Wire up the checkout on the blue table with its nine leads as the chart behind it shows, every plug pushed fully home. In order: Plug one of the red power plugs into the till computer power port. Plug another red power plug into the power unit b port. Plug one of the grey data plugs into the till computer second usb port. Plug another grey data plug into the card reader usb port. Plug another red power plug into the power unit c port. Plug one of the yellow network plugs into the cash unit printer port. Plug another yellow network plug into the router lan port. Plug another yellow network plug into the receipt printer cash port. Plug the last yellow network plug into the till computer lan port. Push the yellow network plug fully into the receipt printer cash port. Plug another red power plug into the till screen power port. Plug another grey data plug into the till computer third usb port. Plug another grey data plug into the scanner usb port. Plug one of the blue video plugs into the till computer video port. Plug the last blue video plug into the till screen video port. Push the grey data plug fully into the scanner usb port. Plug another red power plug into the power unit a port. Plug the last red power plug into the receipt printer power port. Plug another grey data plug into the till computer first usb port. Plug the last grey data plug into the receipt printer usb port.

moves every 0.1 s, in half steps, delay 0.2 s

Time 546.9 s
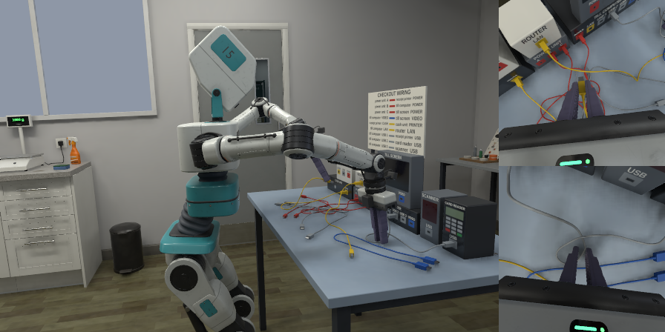C509 R604611523513599505534500406016e533521485 L582577622546588486471500404015e515494690

R500496500 L495498607498480487500e429562572
R500480500 L501500608499480485500e425560561
R500462500 L509500608499478485500e430560547
R498444500 L518500607501478486500e438560537
R498434500 L526500605501478484500e444548528
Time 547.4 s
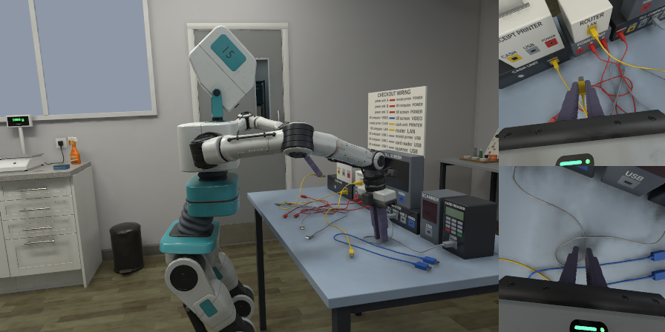C509 R604606523513599505534500406016e532518485 L581576654560580495493499400015e491514714

R500438500 L537502603501478484500e458528516
R500448500 L546506597501478486500
R500470500 L558508581502480490500
L563512561501484494500
L564514537501490496500
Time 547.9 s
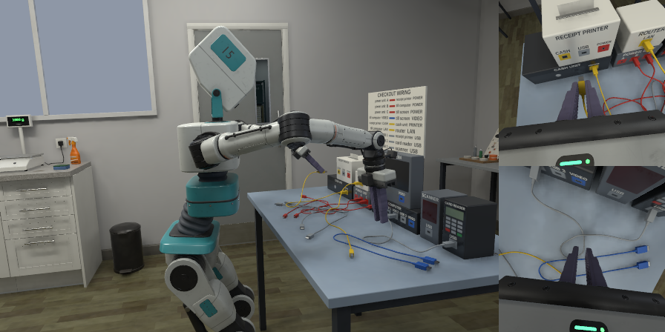C509 R604592523513599505534500406016e530512484 L590577680569572507511500401015e482522718

L558512517
L534506503
hold
L500500498
L500500500
